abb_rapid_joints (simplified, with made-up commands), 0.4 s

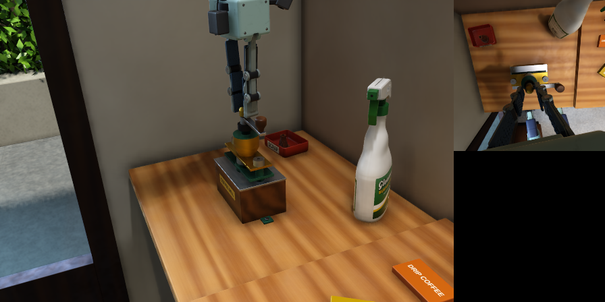R joints 17 30 33 90 -18 65 -164, 544 63 207, -1 0 -100, 8 -100 0, 29. Torso joints 242. Base. Camera 194 -598 466, 38 82 -43, 89 -45 -7
MoveAbsJ [16.5,30.0,32.7,90.5,-17.5,65.1,-164.4], v10, fine, tool0;
g_MoveTo 28.6;
Set_torso [241.8];
Set_base [0.0,0.0,0.0];

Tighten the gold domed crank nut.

MoveAbsJ [27.1,35.1,49.2,90.4,-27.8,68.0,-172.5], v200, fine, tool0;
